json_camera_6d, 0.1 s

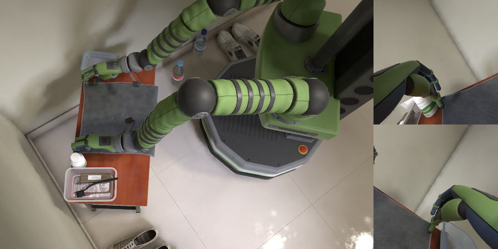R -372 -168 1450, -66 32 68, -74 -12 -66, 24, tips 15 22 147, 23 61 144, 6 61 144. L -378 86 1358, -66 29 69, 74 17 65, 25, tips 15 -21 147, 23 -61 144, 6 -61 144. Camera 1915, 12 -33 -94
{"right": {"position": [-0.372, -0.168, 1.450], "rotation": [0.130, 0.938, -0.320, -0.738, -0.124, -0.663], "gripper": 0.024, "thumb": [0.015, 0.022, 0.147], "index": [0.023, 0.061, 0.144], "middle": [0.006, 0.061, 0.144]}, "left": {"position": [-0.378, 0.086, 1.358], "rotation": [-0.072, -0.944, 0.323, 0.744, 0.165, 0.648], "gripper": 0.025, "thumb": [0.015, -0.021, 0.147], "index": [0.023, -0.061, 0.144], "middle": [0.006, -0.061, 0.144]}}

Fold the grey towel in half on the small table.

{"right": {"position": [-0.371, -0.169, 1.447], "rotation": [0.130, 0.938, -0.320, -0.739, -0.123, -0.663], "gripper": 0.026, "thumb": [0.015, 0.019, 0.146], "index": [0.023, 0.062, 0.144], "middle": [0.007, 0.061, 0.144]}, "left": {"position": [-0.378, 0.085, 1.355], "rotation": [-0.071, -0.944, 0.323, 0.744, 0.165, 0.648], "gripper": 0.025, "thumb": [0.015, -0.020, 0.147], "index": [0.023, -0.061, 0.144], "middle": [0.006, -0.062, 0.144]}}
